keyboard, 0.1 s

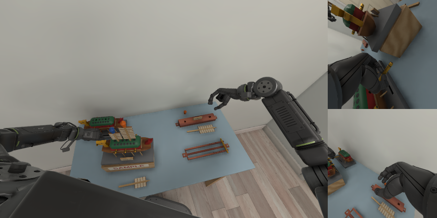R 222 463 381, -45 87 -22, -42 0 91, 22, tips 13 22 104, 20 57 106, 5 57 105, -8 33 56, -18 33 50. L -370 715 336, -2 95 31, -100 -1 -3, 0, tips 15 -30 91, 15 -47 92, 6 -36 57, -8 -34 51, -18 -34 46. Base. Head 15 52. Camera 789, 0 79 61, 100 0 0

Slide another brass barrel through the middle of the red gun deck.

R> x1 L> d1 w5 ring 0 -1 -1
